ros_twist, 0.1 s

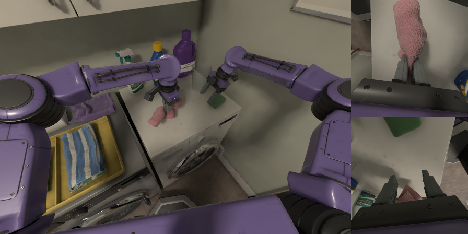R 587 -239 112, -1 40 -92, -93 -33 -14, 56. L 517 -30 137, 10 4 -99, 90 42 10, 14. Base. Head -8 52. Camera 124 -11 565, 61 -9 -79, -14 -99 0

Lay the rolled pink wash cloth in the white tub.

right_twist: {linear: {x: 0.034, y: 0.083, z: 0.002}, angular: {x: 0.00, y: 0.01, z: 0.14}}
right_gripper: {position: 0.056}
left_twist: {linear: {x: 0.000, y: 0.073, z: 0.000}, angular: {x: -0.01, y: 0.00, z: 0.13}}
left_gripper: {position: 0.012}
cmd_vel: {linear: {x: 0.000, y: 0.000}, angular: {z: -0.13}}
head: {pan: 0.00, tilt: 0.00}
